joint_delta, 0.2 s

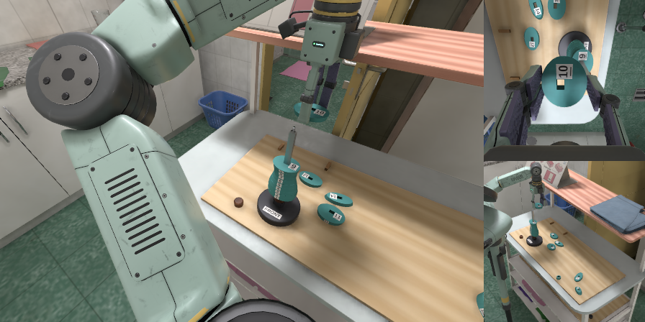R joints -55 121 62 95 53 110 -122, 636 -30 322, 0 0 -100, -92 39 0, 55. Torso joints 583. Base. Head 13 44. Camera 236 18 537, 71 16 -69, 22 -97 0

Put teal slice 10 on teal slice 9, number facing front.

R477497484522496499497494 B500500500
